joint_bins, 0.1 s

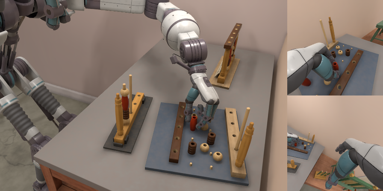R joints 130 64 -50 105 -98 107 -145, 644 -391 512, 0 0 -100, 100 0 0, 119, tips 21 -14 152, 30 130 154, 6 130 155. L joints 113 36 -91 88 78 -42 42, 857 5 49, -13 -36 -93, -94 34 0, 13, tips 21 -34 153, 23 -81 155, 9 -55 93. Torso joints 376. Base. Camera 1012 -674 627, -38 73 -57, 89 46 0

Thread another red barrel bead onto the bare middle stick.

128 128 128 128 128 128 128 255 128 128 128 128 128 128 128 128 128 128 128 128 128 128 128 128 18 128 128 128 128 129 128 128 128 128 128 128 128 128
